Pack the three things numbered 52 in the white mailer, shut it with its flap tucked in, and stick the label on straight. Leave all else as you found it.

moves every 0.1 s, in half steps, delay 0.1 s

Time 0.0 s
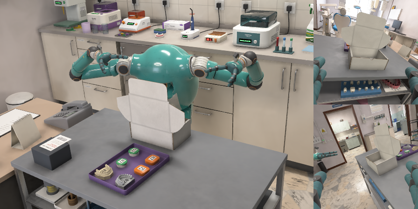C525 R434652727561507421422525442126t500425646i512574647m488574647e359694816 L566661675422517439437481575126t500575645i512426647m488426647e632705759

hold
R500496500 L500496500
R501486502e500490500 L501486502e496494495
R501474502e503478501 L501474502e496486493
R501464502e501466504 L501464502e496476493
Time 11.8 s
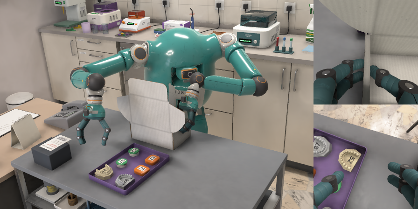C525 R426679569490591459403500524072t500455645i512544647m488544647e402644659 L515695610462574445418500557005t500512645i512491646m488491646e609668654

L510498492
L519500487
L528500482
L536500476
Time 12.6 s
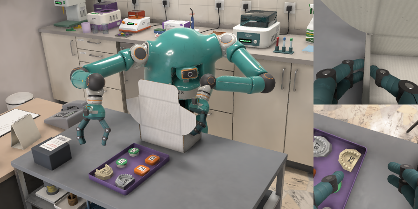C525 R426679569490591459403500524072t500455645i512544647m488544647e402644659 L527695602462574445418500557004t500512645i512491646m488491646e618666657

L550498467
L548500467
L548500467
L550500467
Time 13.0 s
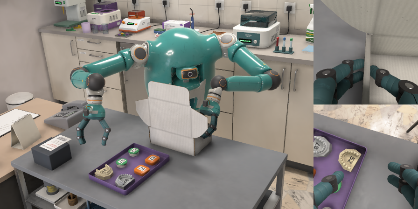C525 R426679569490591459403500524072t500455645i512544647m488544647e402644659 L538695594462574445418500557004t500512645i512491646m488491646e625664660

L549498469
L549500469500498500500
L550500467
L548498467
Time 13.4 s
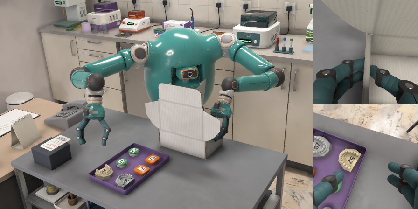C525 R426679569490591459403500524072t500455645i512544647m488544647e402644659 L549695587462575445417500556004t500512645i512491646m488491646e631661662

L548498467
L546498468
L545500471
L538500475
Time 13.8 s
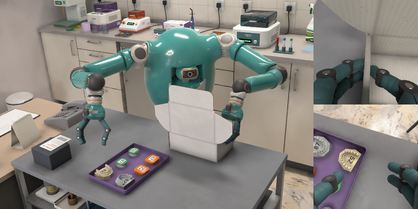C525 R426679569490591459403500524072t500455645i512544647m488544647e402644659 L559695580462574445417500556004t500512645i512491646m488491646e634659664

L531500479
L523498486
L514498491t500489496i500508497m500509497
Lt500496499i500503499m500503499
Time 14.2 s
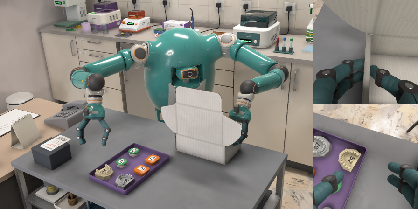C525 R426679569490591459403500524072t500455645i512544647m488544647e402644659 L565695576462574445417500556005t500512645i512491646m488491646e636658665

Lt500501500i500499500m500499500
L500500500t500502500i500498500m500498500
Lt500503500i500497500m500497500
Lt500504500i500496500m500496500
Lt500507500i500492500m500492500
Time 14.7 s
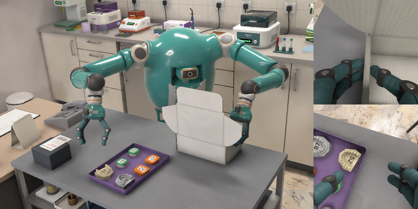C525 R426679569490591459403500524072t500455645i512544647m488544647e402644659 L566695576462574445417500556010t500515646i512489647m488488647e636658665

Lt500504500
Lt500503500
Li500497500
hold
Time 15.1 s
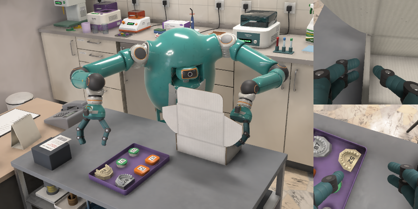C525 R426679569490591459403500524072t500455645i512544647m488544647e402644659 L566695576462574445417500556023t500521646i512481647m488481647e636658665

L504492505
L508484512
L513472521
L519462527
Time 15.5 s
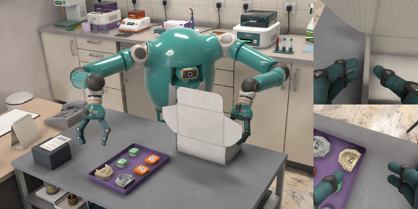C525 R426679569490591459403500524072t500455645i512544647m488544647e402644659 L567692578462574445417500556024t500521646i512480647m488480647e637657666

L531456530
L540456527
L556458522
L566458516
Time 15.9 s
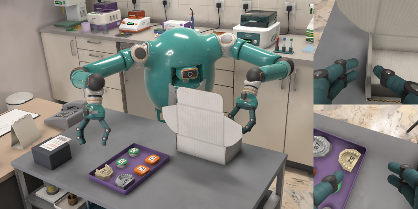C525 R426679569490591459403500524072t500455645i512544647m488544647e402644659 L574683584462574445417500556024t500521646i512480647m488480647e644652671

L570460513
L566464510
L551472507
L531482505
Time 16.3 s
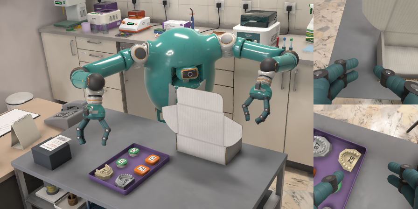C525 R426679569490591459403500524072t500455645i512544647m488544647e402644659 L589675586462574445417500556024t500521646i512480647m488480647e651646679

L515490501
L504498501
hold
hold
R502500499500496500500t500496500i500503500m500503500
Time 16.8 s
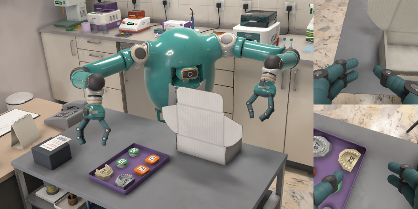C525 R426679569490591459403500524072t500455645i512544647m488544647e402644659 L592673587462574445417499556024t500521646i512480647m488480647e653645681

R503502497503488501500
R503504495503480503500i500503500m500503500
R506506492506472504500
R508506491506468506500
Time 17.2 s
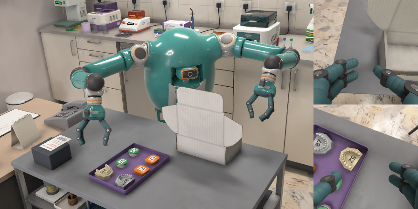C525 R427679568492591459401498516078t500452645i512546647m488546647e402645659 L592673587462574445417499556024t500521646i512480647m488480647e653645681

R508506491506466506500
R508506491506466506500
R506506492506466504500
R506506492506466504500
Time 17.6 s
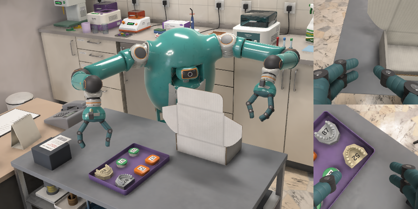C525 R428681566498593463401494490079t500451645i512547647m488547647e404645656 L592673587462574445417500556024t500521646i512480647m488480647e653645681

R508508491506466506500
R508508491506466506500
R508506491506466506500
R508506491506466506500
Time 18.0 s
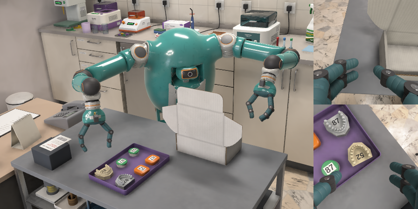C525 R430682565503594467407491465079t500451645i512547647m488547647e406646653 L592673587462574445417500556024t500521646i512480647m488480647e653645681

R508506491506466506500
R508506491506466506500
R508506491506466506500
R507506489506466504500
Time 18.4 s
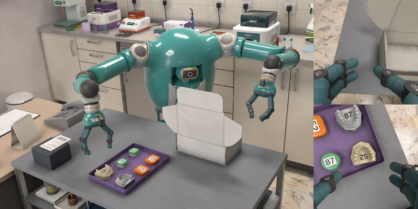C525 R432684563507596473420489441079t500451645i512547647m488547647e410646649 L592673587462574445417500556024t500521646i512480647m488480647e653645681

R507506489506466504500
R508506491506466506500
R508506491506466506500
R510506491506464506500
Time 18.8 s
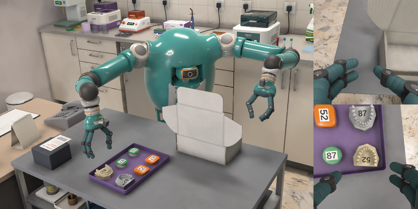C525 R433685561509597480438489422079t500451645i512547647m488547647e415646644 L592673587462574445417500556024t500521646i512480647m488480647e653645681

R508506491506464506500
R508506491506466506500
R507506489504466507500
R507506489504466507500
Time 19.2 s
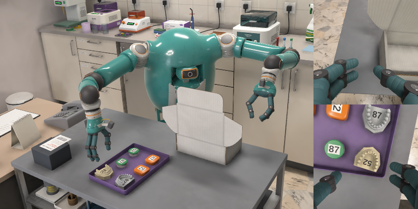C525 R435687559509599487462491408079t500451645i512547647m488547647e421645639 L592673587462574445417500556024t500521646i512480647m488480647e653645681

R508506491506466506500
R508506491506466506500
R510506491506466506500
R508506491506468506500
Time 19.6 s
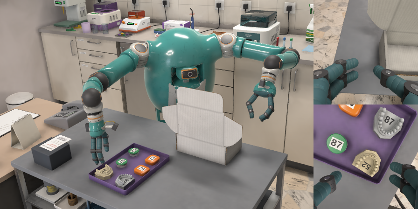C525 R437688557507599493487494401079t500451645i512547647m488547647e428644635 L592673587462574445417500556024t500521646i512480647m488480647e653645681

R508506491506470506500
R506504494504478505500
R503502497503486503500
R499502498501492502500
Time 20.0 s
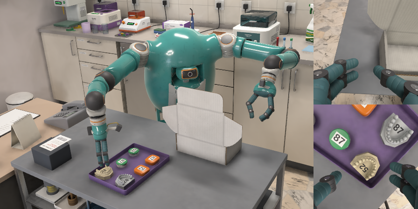C525 R439689556504600499509498400079t500451645i512547647m488547647e435642631 L592673587462574445417499556024t500521646i512480647m488480647e653645681

hold
R500500500
hold
R500502500t500501500
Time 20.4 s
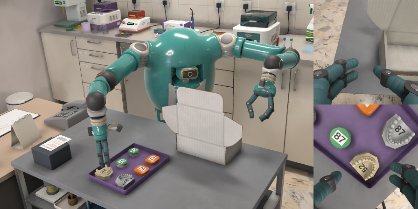C525 R439690555504600499513499401079t500451645i512547647m488547647e436641630 L592673587462574445417499556024t500521646i512480647m488480647e653645681

R500512500500502500500
R501524502500504500500
R499538503502504499500
R499548503501504497500
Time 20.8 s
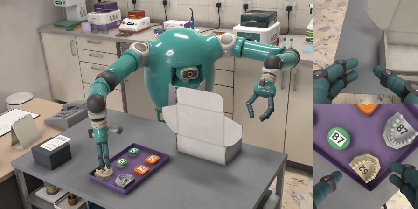C525 R439695556504600499510499401078t500452645i512547647m488547647e436644630 L592673587462574445417499556024t500521646i512480647m488480647e653645681

R500546500499504498500
R500542500
R500532500
R501526502
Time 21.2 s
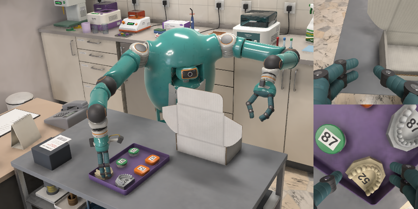C525 R439703556504600499509499400078t500452645i512547647m488547647e436648631 L592673587462574445417499556024t500521646i512480647m488480647e653645681

R500518500
R500512500
hold
hold
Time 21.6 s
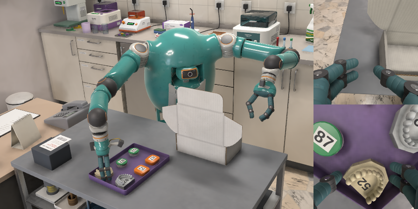C525 R439706556504600499508499400078t500452645i512547647m488547647e436650631 L592673587462574445417499556024t500521646i512480647m488480647e653645681

Rt500504500i500496500m500496500
Rt500505500i500495500m500495500
Ri500495500m500495500
Rt500500501i500495500m500499500
Ri500495500
Ri500495500
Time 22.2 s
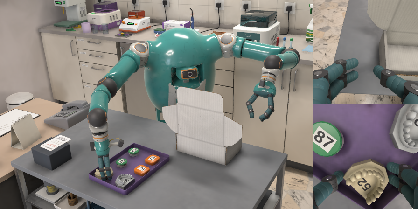C525 R439706556504600499509499400071t500455646i512541647m488544647e436650631 L592673587462574445417499556024t500521646i512480647m488480647e653645681

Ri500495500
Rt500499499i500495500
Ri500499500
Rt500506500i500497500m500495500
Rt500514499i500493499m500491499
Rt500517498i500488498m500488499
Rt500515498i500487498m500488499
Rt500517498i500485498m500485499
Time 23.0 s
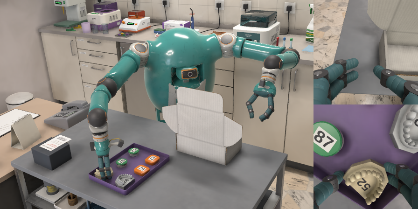C525 R439706556504600499509499400066t500456645i512537647m488543646e436650631 L592673587462574445417499556024t500521646i512480647m488480647e653645681

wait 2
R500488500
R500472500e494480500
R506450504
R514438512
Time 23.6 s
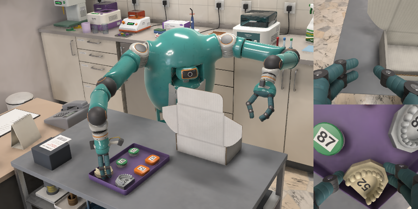C525 R439704556504600499509499400065t500456645i512536647m488542647e435648631 L592673587462574445417499556024t500521646i512480647m488480647e653645681

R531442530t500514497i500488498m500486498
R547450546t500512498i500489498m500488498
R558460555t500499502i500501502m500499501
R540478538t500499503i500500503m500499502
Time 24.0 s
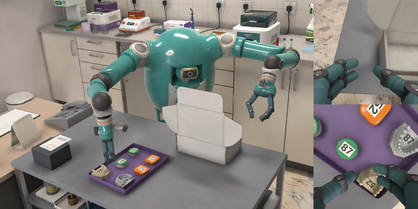C525 R445691562504600499509498400025t500478642i512518644m488523645e428646635 L592673587462574445417499556024t500521646i512480647m488480647e653645681

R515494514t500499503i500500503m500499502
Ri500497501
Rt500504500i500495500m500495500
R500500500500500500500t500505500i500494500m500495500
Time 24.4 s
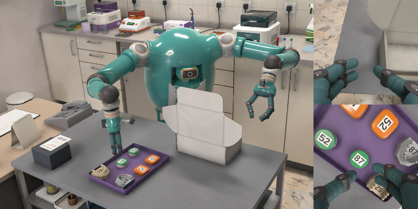C525 R450688567504600499509499400025t500477646i512517647m488522647e425646637 L592673587462574445417499556024t500521646i512480647m488480647e653645681

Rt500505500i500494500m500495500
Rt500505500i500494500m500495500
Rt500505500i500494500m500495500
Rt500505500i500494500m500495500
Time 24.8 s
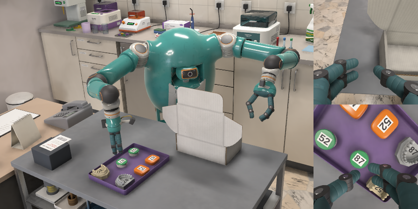C525 R450688567504600499509498400013t500483645i512511647m488516647e425646637 L592673587462574445417499556024t500521646i512480647m488480647e653645681

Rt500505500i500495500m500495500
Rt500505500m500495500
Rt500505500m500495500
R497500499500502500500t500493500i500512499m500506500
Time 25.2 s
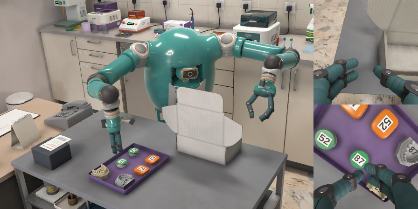C525 R450688567504600499509499400002t500489645i512505647m488511647e425646637 L592673587462574445417499556024t500521646i512480647m488480647e653645681

R492502494497508499500t500483500i500520500m500516500
R482502485497514497500t500475500i500526500m500523500
R469504476494524496500t500473500i500526500m500526500
R463504472494530496500t500476500i500526500m500525500
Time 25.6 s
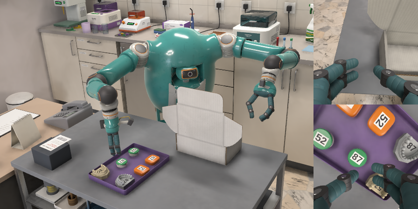C525 R447689564505600497501497400037t500471646i512525647m488526647e425646637 L592673587462574445417499556024t500521646i512480647m488480647e653645681

R458506469494534494500
R460506467492534494500
R458506468492534494500
R458506468492534494500
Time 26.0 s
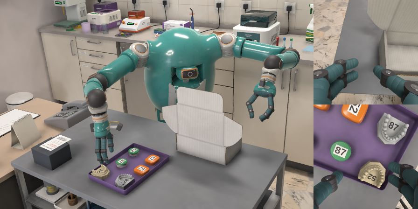C525 R440690558508599491478493403076t500453646i512546647m488546647e425646636 L592673587462574445417499556024t500521646i512480647m488480647e653645681

R458506468492536494500
R460506467492536494500
R460506467492534496500
R463508470492530496500
